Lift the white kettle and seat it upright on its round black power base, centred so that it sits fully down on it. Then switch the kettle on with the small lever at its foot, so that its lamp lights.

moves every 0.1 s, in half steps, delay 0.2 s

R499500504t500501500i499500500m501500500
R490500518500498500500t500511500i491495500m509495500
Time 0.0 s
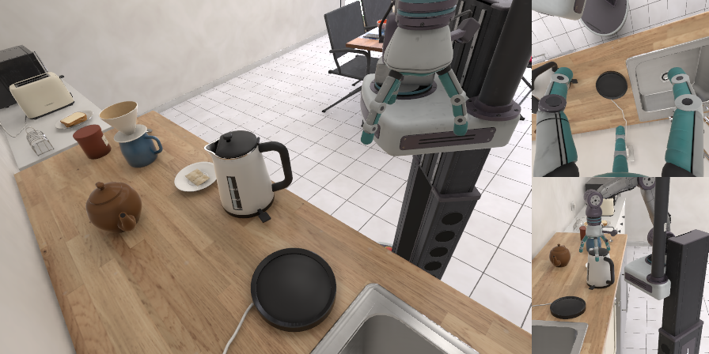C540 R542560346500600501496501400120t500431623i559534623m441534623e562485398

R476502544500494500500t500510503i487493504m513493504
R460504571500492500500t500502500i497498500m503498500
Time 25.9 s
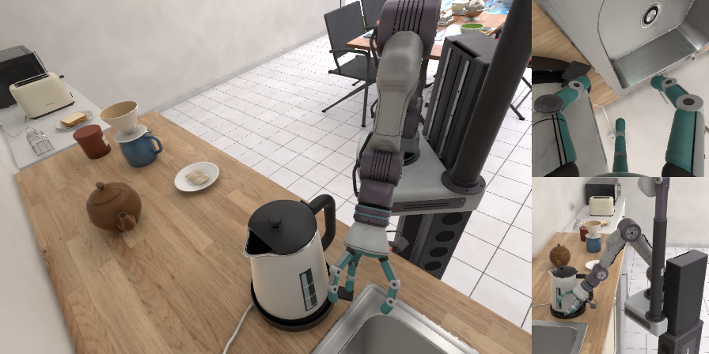C540 R522628317470571436503434425083t500452623i542524623m458524623e553541383

R497514503
R498512502
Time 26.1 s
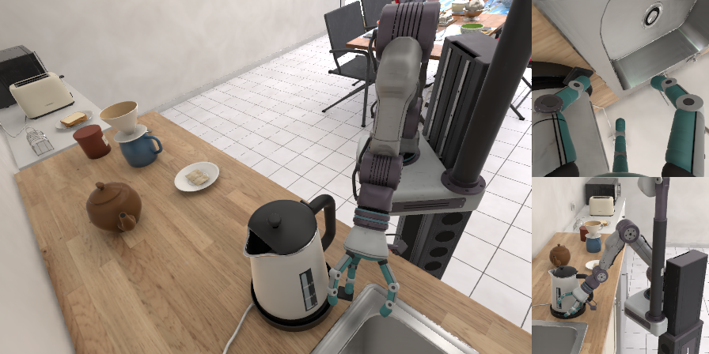C540 R522630317470571436503434425083t500453623i542524623m458524623e552542382

R498510502
R500508502
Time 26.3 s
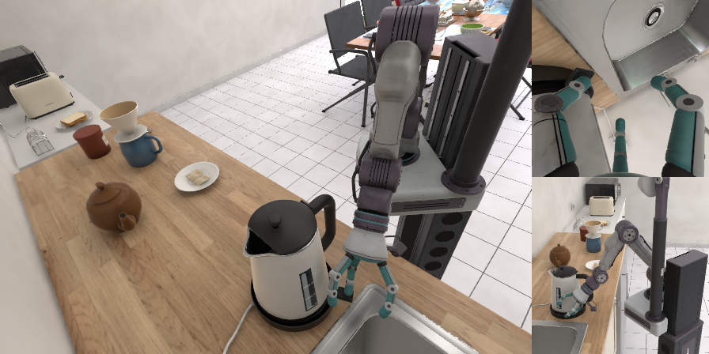C540 R522632317470571436503434425083t500453623i542524623m458524623e552542381

hold
hold
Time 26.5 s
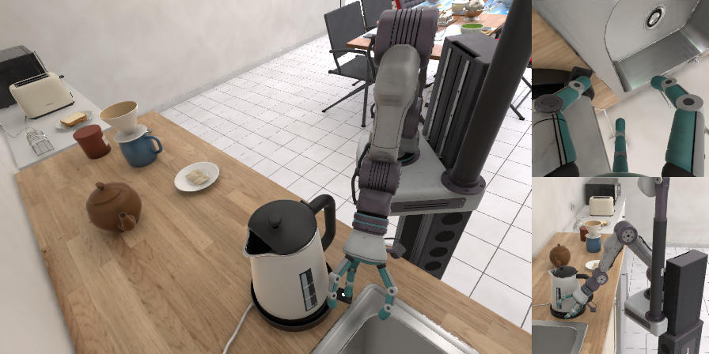C540 R522633317470571436503434425083t500452623i542524623m458524623e552543381

hold
R501486504t500498500
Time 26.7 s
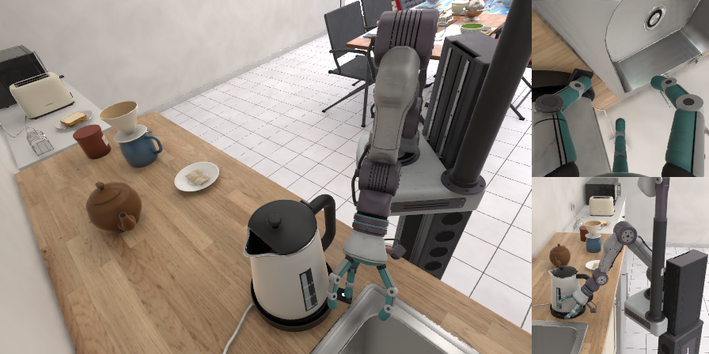C540 R522633317470571436503434425082t500454623i542524623m458524623e552543381

R507468508
R516446514500498500500
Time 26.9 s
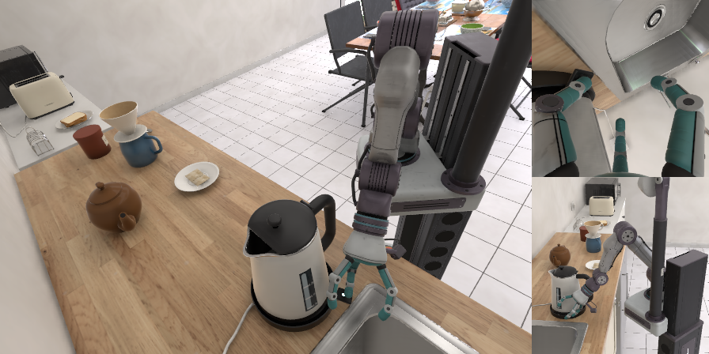C540 R522632317470571436503434425083t500453623i542524623m458524623e552543381

R526430522500496500500
R537422528500494500500
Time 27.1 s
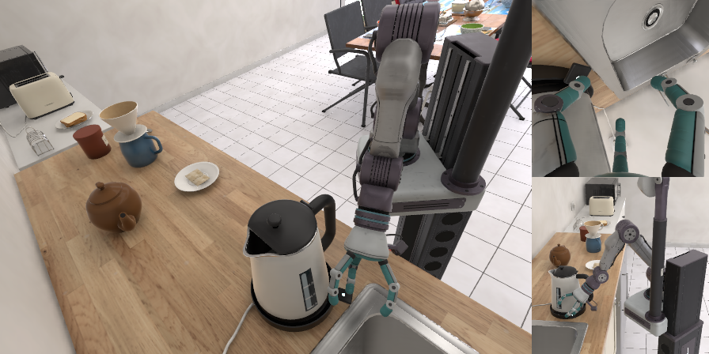C540 R524627318470571436503434425083t500452623i542524623m458524623e554540385

R544424532500492500500
R541434529500492500500
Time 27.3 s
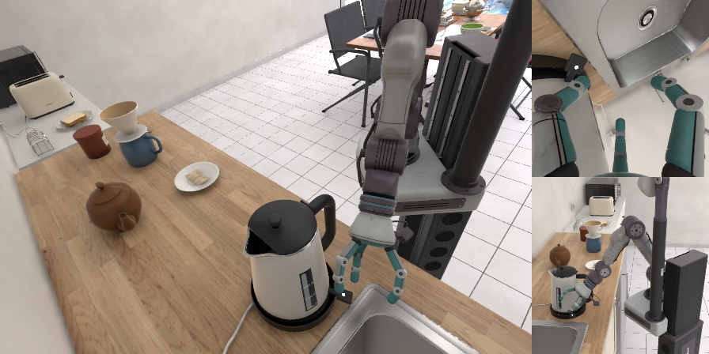C540 R526621320471571435504434425083t500452623i542524623m458524623e556537389

R534444524500492500500
R525458518
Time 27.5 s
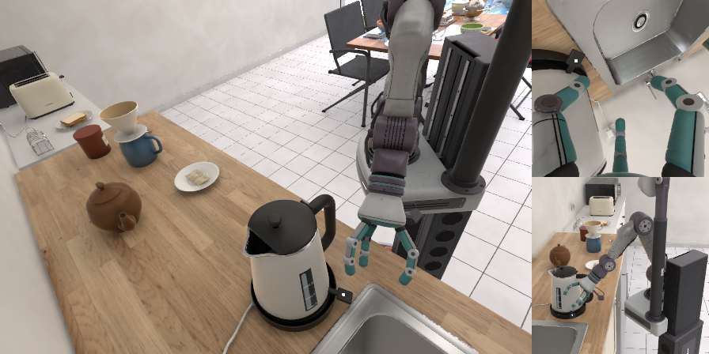C540 R532612324473571434507433426083t500452623i542524623m458524623e562532400

R517472514500496500500
R510486508
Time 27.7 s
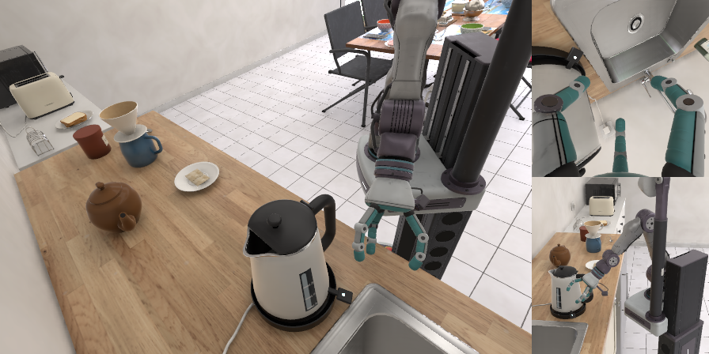C540 R534608325475571434509433426083t500452623i542524623m458524623e564531405

hold
hold
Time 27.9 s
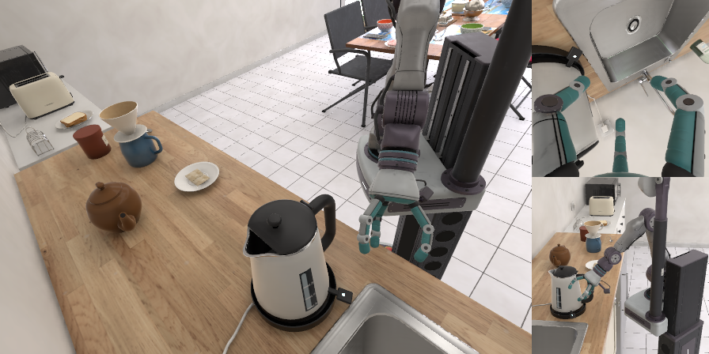C540 R536606326475570434509433426083t500452623i542524623m458524623e565530406

hold
hold
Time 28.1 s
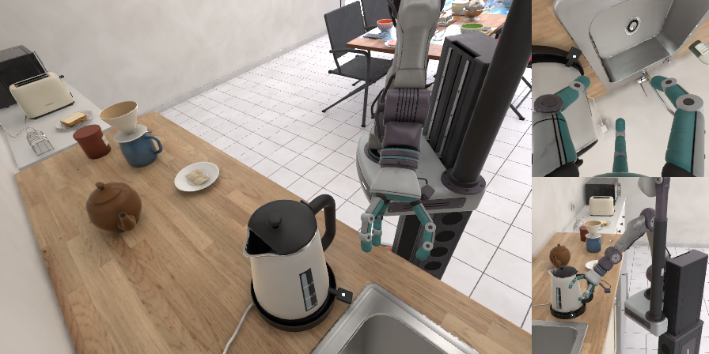C540 R536606326475571434509434426083t500452623i542524623m458524623e565530407

hold
hold
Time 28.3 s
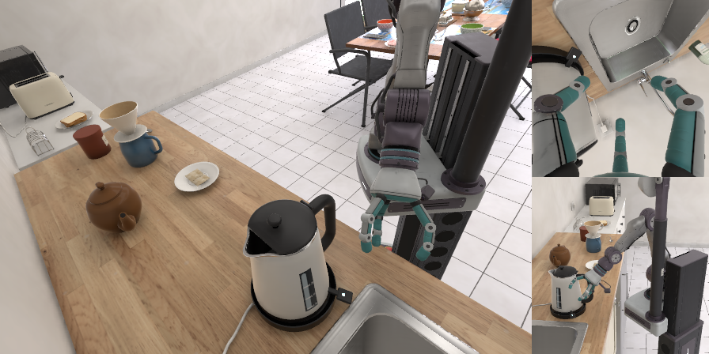C540 R536606326475571434509434426083t500452623i542524623m458524623e565530407

hold
hold
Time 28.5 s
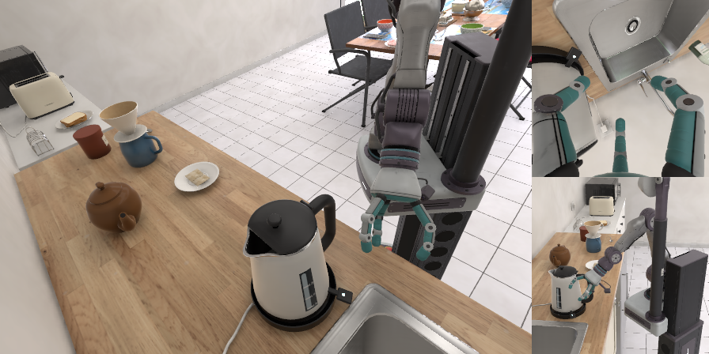C540 R536606326476571434509433426083t500452623i542524623m458524623e565530407

hold
hold
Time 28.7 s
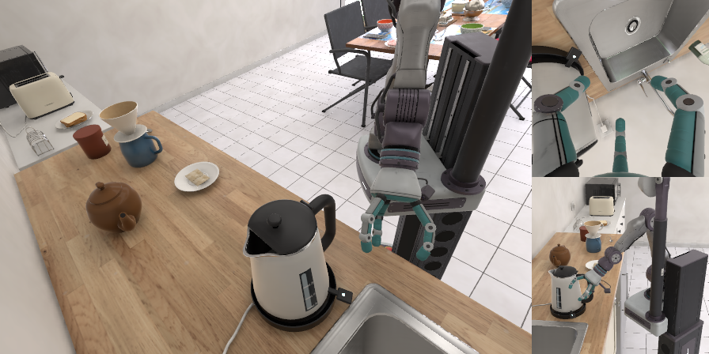C540 R536606326476571434509434426083t500452623i542524623m458524623e565530407

done
